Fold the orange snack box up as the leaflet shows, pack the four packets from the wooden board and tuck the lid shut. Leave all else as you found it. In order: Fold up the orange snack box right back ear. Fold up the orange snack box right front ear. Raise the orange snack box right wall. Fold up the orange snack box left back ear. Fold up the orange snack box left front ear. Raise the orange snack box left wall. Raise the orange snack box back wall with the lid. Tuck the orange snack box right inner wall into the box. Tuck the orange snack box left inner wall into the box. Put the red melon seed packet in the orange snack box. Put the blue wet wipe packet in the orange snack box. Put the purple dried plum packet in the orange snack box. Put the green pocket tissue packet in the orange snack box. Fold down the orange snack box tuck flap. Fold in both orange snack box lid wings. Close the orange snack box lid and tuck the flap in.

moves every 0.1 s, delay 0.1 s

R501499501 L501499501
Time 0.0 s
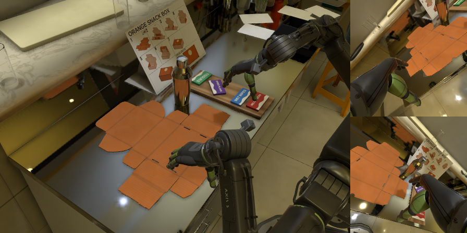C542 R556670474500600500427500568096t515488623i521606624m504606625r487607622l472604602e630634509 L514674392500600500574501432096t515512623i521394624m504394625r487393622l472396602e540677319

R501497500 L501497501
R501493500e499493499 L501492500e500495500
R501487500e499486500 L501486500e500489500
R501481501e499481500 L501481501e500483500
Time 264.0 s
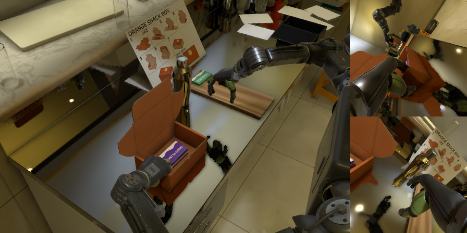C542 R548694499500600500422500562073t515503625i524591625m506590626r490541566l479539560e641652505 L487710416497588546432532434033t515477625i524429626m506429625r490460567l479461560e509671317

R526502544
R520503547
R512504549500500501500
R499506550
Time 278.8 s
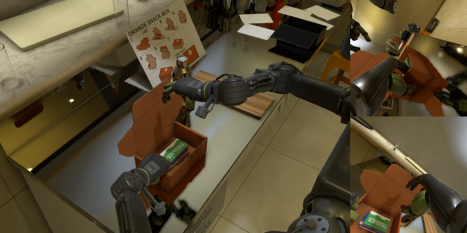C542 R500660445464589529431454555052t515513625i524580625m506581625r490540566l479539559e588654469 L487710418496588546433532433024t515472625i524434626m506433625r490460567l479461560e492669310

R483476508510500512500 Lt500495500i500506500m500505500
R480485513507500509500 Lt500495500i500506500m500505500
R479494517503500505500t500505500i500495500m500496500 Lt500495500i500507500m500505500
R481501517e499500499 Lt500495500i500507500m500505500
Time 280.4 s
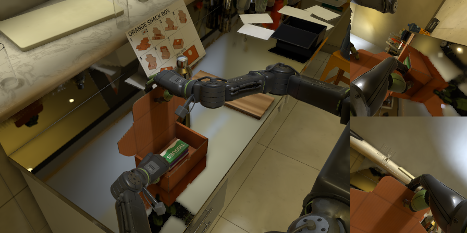C542 R484659455452579538438438549017t515530625i524562625m506563626r490540566l479539559e586654467 L486710418496589546433532433005t515463624i524445626m506443625r491460560l479460554e492669310

Rt500505500i500495500m500494500
Rt500505500i500495500m500494500
Rt500501500i499500500m500494500 Lr499499499l500499499
Ri500500499m500494499
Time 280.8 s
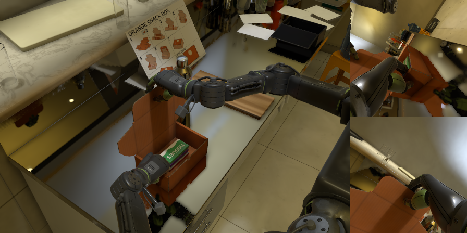C542 R484659455452579538438438549008t515534625i524558626m506555626r490540566l479539559e586654467 L486710418496589546433532433005t515464624i524445626m506443625r491459557l479459552e492669310

Rt501512496i499494498m500496497r500500499
Rt502523491i498488496m499493495r500500497l500500497 Lr500499499l500500499
Rt503531487i497485495m499489493
Rt503529487i498488495r500500497 L503498500
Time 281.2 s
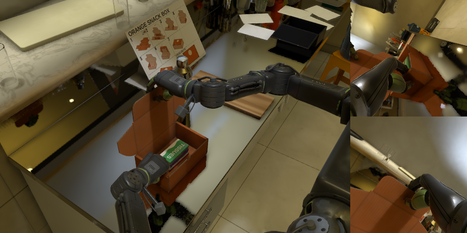C542 R484659455452579538438438549002t515537624i523555624m506552624r490540565l479539558e586654467 L487710418496589546433532433005t515463624i524445626m506443625r490458556l478458551e492669310

R502498501t503527488i498490496r500500497l501500498 L504497499
Rr500500497l501501498 L503497499
Rr500500497l501501498
Rr500500497l500500498
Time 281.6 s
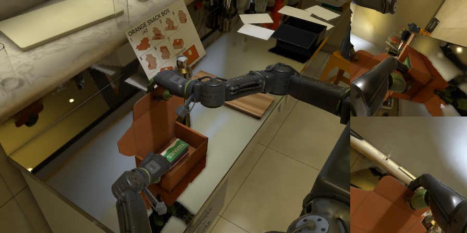C542 R485659455452579538438439549000t515538624i523554624m508552624r490540561l479540555e586654467 L487709418496589546433532433005t515464624i524445626m506444625r490458556l478458551e492669310

hold
R504498499m497489493r500501497l500500498
R509500495501500502500
R513501492503500504500
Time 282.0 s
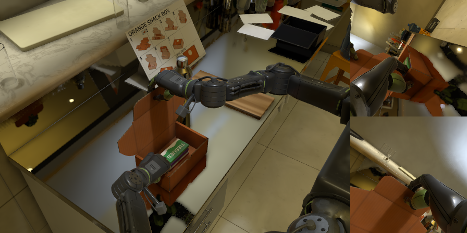C542 R486659454451578538438438549000t515538624i522554624m504552624r490541558l479540552e586655468 L487709418496589546433532433005t515463624i524445626m506443625r490458556l478458551e492669310

R514502490503500504500m501489494r500501499l500501499
R514503490503500504500
R514504490504500504500
R513505492505501506500r499501499l500501499e505505502
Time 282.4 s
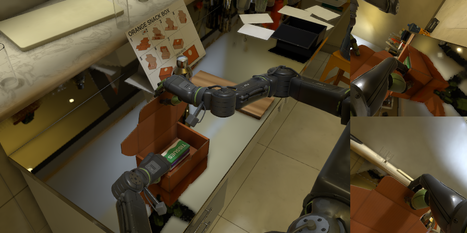C542 R491660450447574541442433546000t514539623i522554624m503552624r490541557l478541552e588657468 L487709418496589546433532433005t515463624i524445626m506443625r490458556l478458551e492669310

R508507496507501509500e506509501
R503510501509501512500e506515499
R497513505510500513500e506515499
R495516507511500513500t503523490i498489496m502487493r500501500 L501498500
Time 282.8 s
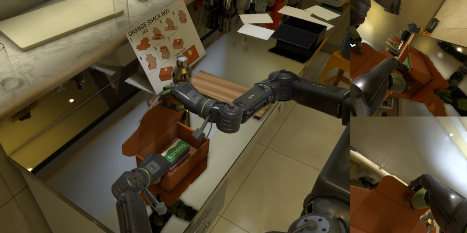C542 R493661448437560549454420537000t515541623i523555624m503553625r490542556l478542551e590661469 L487709418496589546433532433005t515463624i524445626m506443625r490458556l478458551e492669310

R499520505511501513500
R503523502510501513500t502519491i498486494m503485491
R504524501510501513500t502517492m504483490
R503524501510501513500e501517492
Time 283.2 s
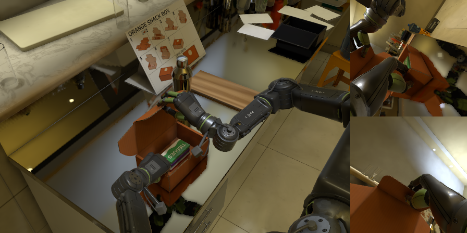C542 R492666449427536558472407523000t516544622i523556625m505555625r490543556l478542551e593668467 L487709418496589546433532433005t515463624i524445626m506443625r490458556l478458551e492669310

R501523500510500513500t499518492m498485492e498514491
R500520500509500511500
R501514501505500506500t499521491i497489495
hold
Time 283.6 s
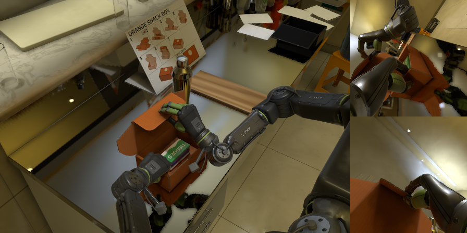C542 R493673449422513561490401508000t516540623i523554624m509554625r490543556l478542551e593675463 L487709418496589546433532433005t515463624i524445626m506443625r490458556l478458551e492669310

hold
R503499499498500496500t500520491i498490496m496486493 L502498500t504474489i496515494r500499500
R505493497497500495500t500509496i499496498m498494497 L503497499t501488496i498507498m500505497
R508488496496500493500t500499500i500501500m501501500 L503496499t500501500i500499500m500499500r500501500
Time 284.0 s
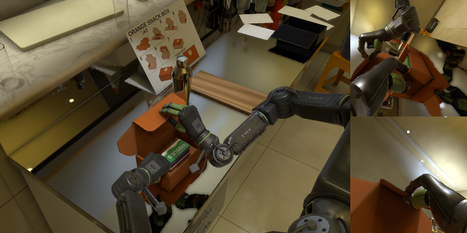C542 R493672448422515561488401509000t515541623i523554624m507554625r490543556l478542551e593675464 L487709418496589546433532433005t515463624i524444626m506443625r490458556l478458551e492669310

R511485493494500492500t501497500i500503500m502503500 Lt500503500i501498500m500498500r500501500
R516482489491500489500t500495500i500504500m502505500 L501496500t500504500i500496500m500496500
R520479486489500487500t500486500i501513500m501514499r500498502l500499501e501488507 L501494499t500511499i501486499m500487499r500501502l500501501
R522480491488498487500t499484501i501520500m499515500r500497504l501498505 L502485494t500515499i499484499m500486500r500501506l501502505
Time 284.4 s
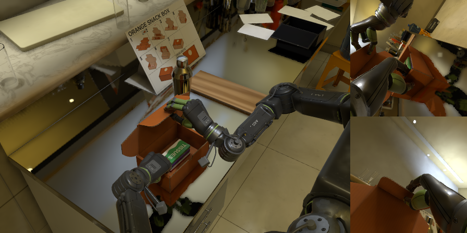C542 R498666444426533558475406521006t516537623i523558624m510558625r490543556l478542551e595673466 L488708418496588546433532433013t514468625i524441626m506440625r490458556l478458551e492669310

R521485499487496488500t499487501i500515501m499512501r500498506l500498504 L502475490t500511500i500488499m500490500r500501505l500501504
R520493511486494492500i500506501m498505501l501498504 L501469489500499498500t500505500l501502504
R519499521485492495500i500499500m498502500r500500503l500499505 L500470489499497496500i500499500r500500502l500501504
R518502526484491496500r500500502e543489522 L496478492497494492500t501499500i500501500r500500502l501501504
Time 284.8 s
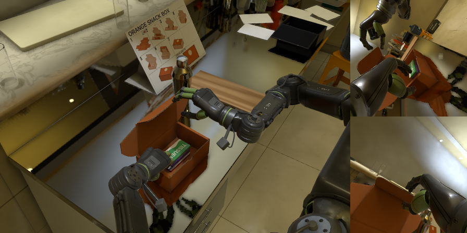C542 R507663446429555544459417536036t515522624i524574625m508572625r490540562l478539556e601668472 L488697413497588547434533432038t514480624i524427625m506427625r490460561l479461556e491665305

R517502527484491496500t500499500m499500500r500500502e545486520 L492486496496491488500r500500502l500499503
R516502527484491496500r500500502e546486516 L490490497496490486500r500500502l500500502
R516502526484491497500r500500502e547485513 L490492496496489486500r500500502l500500501
R516503525484491497500r500500502 L490492496495489486500r500500502
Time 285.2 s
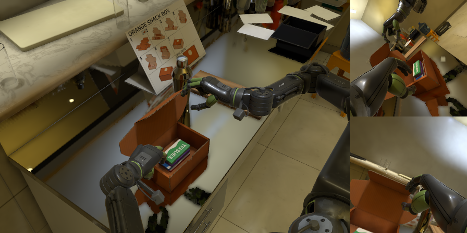C542 R514665457428567519448430549036t515521624i524573625m507572625r490540564l478539559e620663480 L484692411507591541451539422037t515479624i524428625m506427625r490460564l478461559e491662303

R516503525484491496500l501500500 L490492497495490486500
R516503526484490496500 L490492497496490487500
R515503526484490496500 L491493497496489487500e499494498
R514503526484491497500 L490493496496489486500e498492499
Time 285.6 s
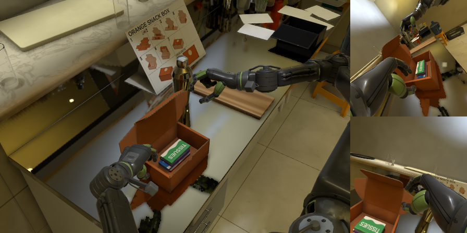C542 R521667467432573491436447556036t515521624i524573625m507572625r490540566l479539559e640656483 L480688409520590537473542413037t515479624i524428625m506427625r490460566l478461560e490660303

R512503525484492497500 L490493496496490486500e499494499
R506503523485493496500 L491494496496491488500e500498499
R499503520486495496500e498479502 L492494496496491489500e499497499
R493504519486497496500e490485503 L492494496496491489500
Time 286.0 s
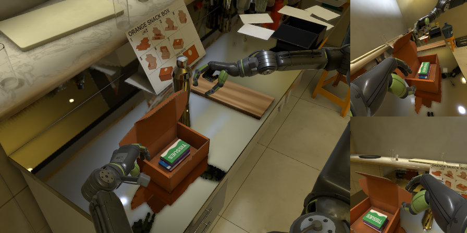C542 R525669477438571467427464559036t515521624i524573625m507572625r490540566l479539559e649647483 L476686408533587536495539408037t515479624i524428625m506427625r490460566l478461560e490658302

R488504520485497495500e480499503 L492494496496491489500
R484505520484497495500e475512502 L492493496496491488500
R481507521483497495500e470516501 L491493496496490487500
R480507518483498495500 L490493496496489487500
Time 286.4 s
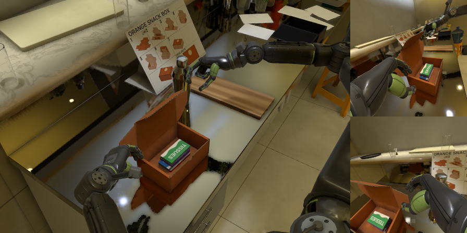C542 R519671486445566449423484562036t515521624i524573625m507572625r490540566l479539559e642646484 L473683406544583536515533407037t515479624i524428625m506427625r490460566l478461560e490655301

R479510509485498495500 L490494495496489486500
R479514499489498496500 L490492495496489486500
R481517488 L490492497496489487500
R486515484 L490491500497489487500
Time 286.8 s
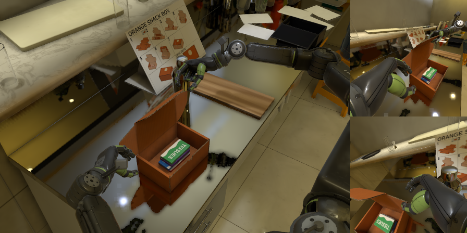C542 R509677489451557434421501561036t515521624i524573625m507572625r490540566l479539559e627651484 L468680405554574539536521409037t515479624i524428625m506427625r490460566l478461560e489654300

R493508489 L489491505498487488500
L488490510498486490500
L487490514499485491500
L487491516500484492500
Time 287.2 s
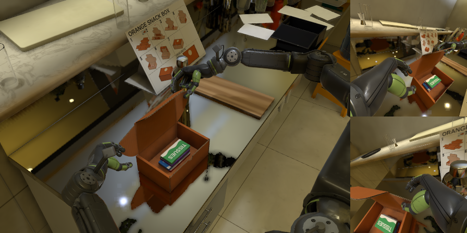C542 R506681485451557435421501561036t515521624i524573625m507572625r490540566l479539559e624653483 L463676408558566548557510418037t515479624i524428625m506427625r490460566l478461560e489652301

L487490517500484492500
L489492518499485492500
L495498521500487493500
L503505522500491495500e497493513
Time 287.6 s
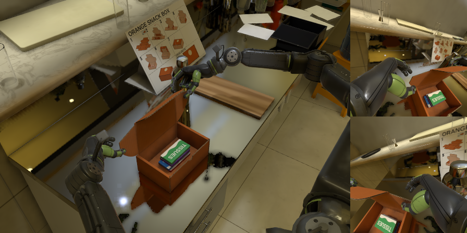C542 R506681485451557435421501561036t515521624i524573625m507572625r490540566l479539559e624653483 L457673417553559561575501434037t515479624i524428625m506427625r490460566l478461560e488649305

L512512522500495498500e497497514
L514513518500498500500
L509508509
L503501502
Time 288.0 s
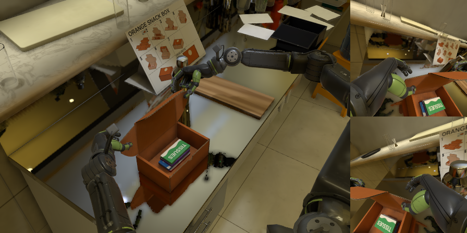C542 R506681485451557435421501561036t515521624i524573625m507572625r490540566l479539559e624653483 L461678426551557564579498438037t515479624i524428625m506427625r490460566l478461560e487648310

hold
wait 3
L501499499
R500499498 L500499498
hold
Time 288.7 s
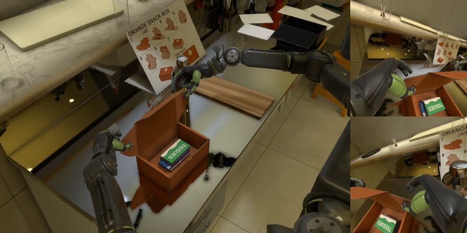C542 R506681485451557435421501561036t515521624i524573625m507572625r490540566l479539559e624653483 L461678426551557564579499439037t515479624i524428625m506427625r490460566l478461560e487648310

R501499499
hold
hold
R502500497500502500500 L503500501500501501500
R504502493501504501500 L506502504501502501500
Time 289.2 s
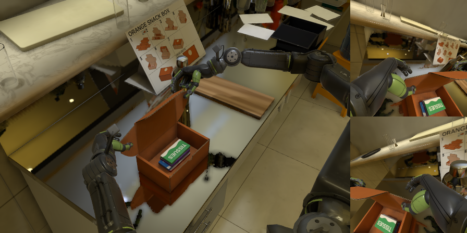C542 R506681485450557435421501561036t515521624i524573625m507572625r490540566l479539559e624653483 L461678426551557564579499438037t515479624i524428625m506427625r490460566l478461560e487648310

R506502492501504501500 L508504505501502501500
R506503492501504501500 L508504505501502502500
R504501493501503501500 L506503503
R502500497500501501500
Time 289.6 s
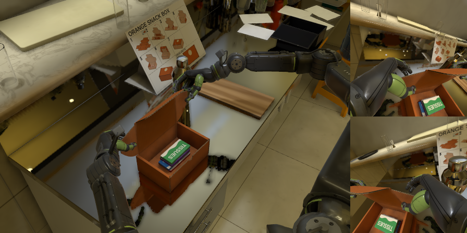C542 R508682482446558439425499566036t515521624i524573625m507572625r490540566l479539559e628652484 L463680428552558563577501436037t515479624i524428625m506427625r490460566l478461560e487650311

R501499499e499498500
Rt500502500i500499500m500498500 Lt500498500i500502500m500502500
Rt500505500i500497500m500495500 Lt500496500i500505500m500505500
Lt500496500
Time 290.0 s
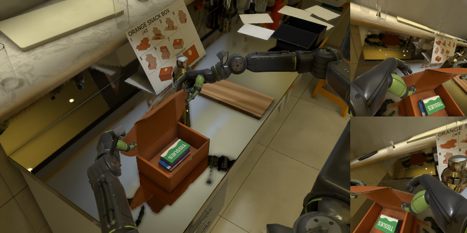C542 R508682481445557439425499566035t515522624i524572625m507571625r490540566l479539559e629651484 L463680428552558563577501436035t515478624i524429625m506428625r490460566l478461560e487650312

Rt500505500i500497500m500495500 Lt500496500i500505500m500505500
Rt500504500i500497500m500495500 Lt500496500i500505500m500505500
Rt500504500i500497500m500495500 Li500505500m500505500
Rt500504500i500497500m500495500 Lt500496500i500505500m500505500
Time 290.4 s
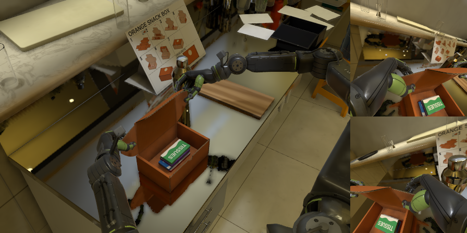C542 R508682481445557439425499566024t515528624i524568625m507565625r490540566l479539559e629651484 L463680428552558563577501436023t515473624i524435625m506435625r490460566l478461560e487650312

Rt500504500i500497500m500495500 Lt500496500i500505500m500505500
Rt500504500i500497500m500495500 Lt500496500i500505500m500505500
Rt500504500i500497501m500495500 Lt500496500i500505500m500505500
Rt500504500i500497501m500495500 Lt499496500i500506500m500505500
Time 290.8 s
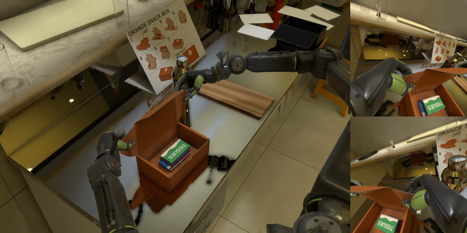C542 R508682481445557439425499566014t515533624i524565625m507559625r490540566l479539559e629651484 L463680428552558563577501436013t516469624i524441626m506441625r490460566l478461560e487650312

Rt500504500i500496500m500495500 Lt499496500i500506500m500505500
Rt500504500i500494500m500495500 Lt500496500i500506500m500505500
Rt500505500i500494500m500496500 Lt500496500i499503500m500505500
Rt499500500i500494500 Lt500496500i499500499
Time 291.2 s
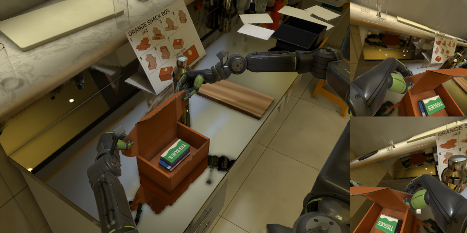C542 R508682481445557439425499566005t516536625i524560626m507553625r490540566l479539559e629651484 L463680428552558563577501436002t515464624i524447626m506447626r490460566l478461560e487650312

Ri500494500m499500500 Lt500499499i499503499m500501499
Ri500494499 Lt501491497i499507498m500504497r500500499l500500499
Rt501508498i499497499m499496499 Lt502483493i498511496m499508495r500500497l501500497
Rt501516495i498496497m499492496r500500497l500500498 Lt502479492i497512496m499510495
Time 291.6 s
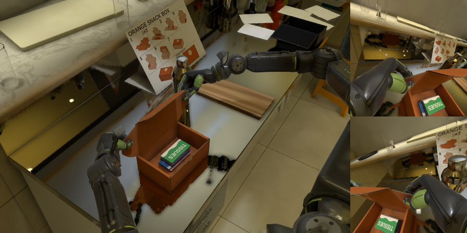C542 R508682481445557439425499566002t515536625i524552625m506553626r490540566l479539559e629651484 L463680428552558563577501436000t515463624i524449626m506448625r490460565l478461559e487650312

Rt502523491i498493496m499489494 Lr500500497l501499497
Rt502522491i498492496m499489493r500500497l501500497 Lr500500497l501499497
Rr500500497l501501497
Rt502520492r500500497 Lr500500497l500500498
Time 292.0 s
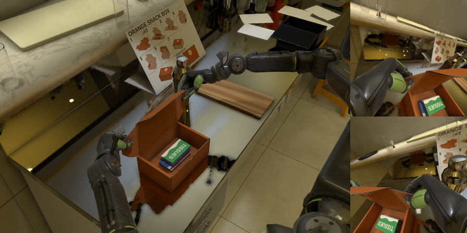C542 R508682481445557439425499566000t515539624i523552624m505552625r490540563l479539557e629651484 L463680428552558563577501436000t515463624i524450626m506450625r490460561l479460555e487650312

Rr500500497l500500498 Lr500500497l500500498
Rr500500497l500500498
Lr499499498l500499498
R502499499500503500500m501488494r500501497l500501498 L502499499501497501500
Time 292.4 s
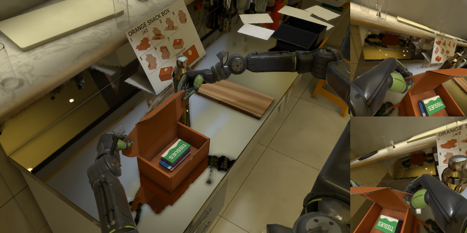C542 R508682481445557439425499566000t515539624i523552624m504552625r490540559l479540554e629651484 L463680428552558563577501436000t515463624i524450626m506450625r491460558l479460553e487650312

R504500497501507501500 L505499497501494501500
R506500495501509502500 L507499496502492501500r500499499l500499499
R506500494501509502500r500501499l500501499 L507500496502491501500
R505501494500507502500 L507500497501492501500
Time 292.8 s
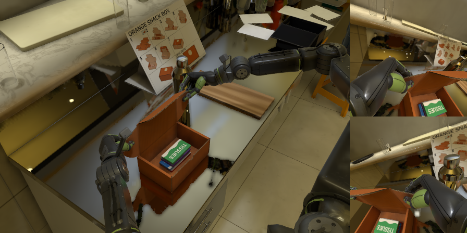C542 R509682480438557446432496573000t515539624i523552624m506552626r490541557l478541552e631646485 L464680427544557570583504444000t515462624i524450626m506449625r490459557l478459552e487646309

R503501495500507502500 L507500497501494501500r500499499
R502501495501507501500t501520492i499493497r499501499l500501499 L508501499501495500500
R503500495501506501500e505520497 L507500499502495500500
R502501495500506501500e503522496 L507500499502494501500
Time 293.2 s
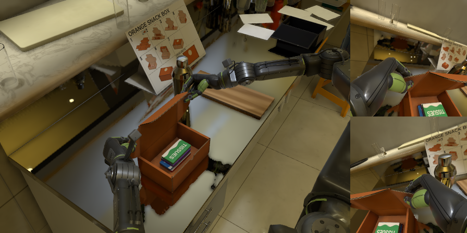C542 R511682479431556454440493580000t515539624i524552624m506552626r490542556l478542551e634651484 L466681426536556574588506453000t514462624i524451625m506449625r490458556l478458551e487642306

R502501495500506502500e501522495 L506500500501494501500
R504502493501509502500 L509501499502490501500
R506503490501514503500 L512502498503485502500
R506503486501517504500t502520492i498494498m499486492r500501500 L514502497504483502500e508534500
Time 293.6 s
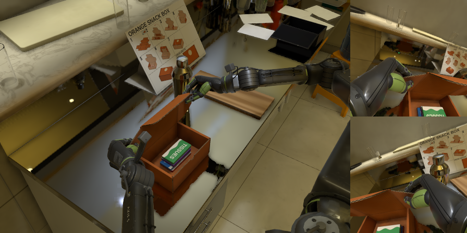C542 R512683478424555464451490587000t514540624i524552624m506553626r490542556l478542551e637660482 L468681425524555580593509465000t514462624i524451625m506449625r490458556l478458551e489653303

R505504485500518505500 L516503499505482501500e507530506
R503505484499518505500 L517503501505482501500
R502506483499518504500 L518504502505482501500
R500507481499518504500 L520504505505482500500
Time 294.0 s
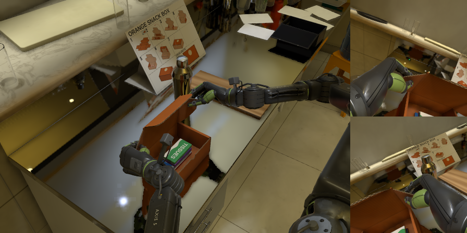C542 R515683473414548487478486597000t513540624i524553625m501552625r490543556l478542551e635673478 L472681423499549587599514493000t514461624i524450626m506448625r490458556l478458551e492665303

R497508479499518505500i498491496 L522505508505482500500
R495507477499517505500i497489495m503490494e467527478 L522506510505483500500e509527536
R492508476499515505500i498490496 L522506512506484501500e511525539
R493509477501512508500 L519506511508486503500
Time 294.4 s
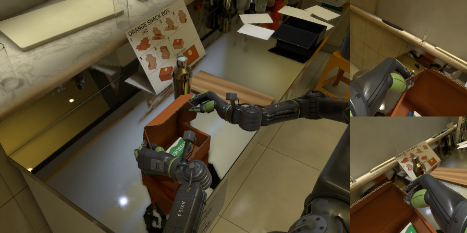C542 R514684468409541513507486599000t516540624i524556626m501551624r490543556l478542551e624685470 L479682425475542587597514521000t516462624i525447626m506450624r490458556l478458551e495677314

R496513478503509510500t501520492m504490496 L519509507510489505500
R499515480505507512500 L519512504511491507500
R501516482506506513500 L517513501512493509500e524529510
R503517484506503512500 L515515499511496508500e524527503
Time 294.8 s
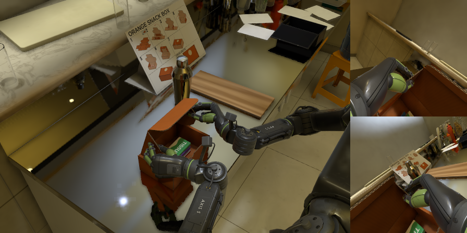C542 R516687463408523533529482594000t520542624i526560626m506555627r490543556l478542551e617694460 L483685424454524585588518543000t517462624i525446627m506449625r490458556l478458551e502688324

R504517486505501510500 L513516497509497506500e522523499
R505518488503500507500 L512517496506498504500e521520496
R505519490502499504500 L510519496503500503500e517516494
R505520491t498517492m498485492e510511489 L507520495501501501500e511510493
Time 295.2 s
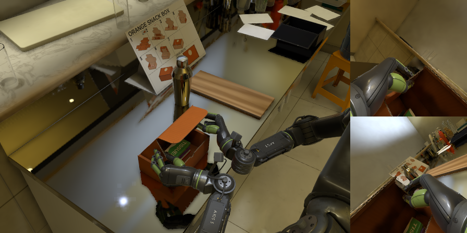C542 R519693460408507539537480591000t519543623i526559626m508556628r490543556l478542551e618700454 L487691422447507584583520551000t516462624i525446627m506449625r490458556l478458551e512698324

R505520493500498499500e511511488 L505520494e506506493
R502516495 L503515496
hold
Rt500518492m495484491
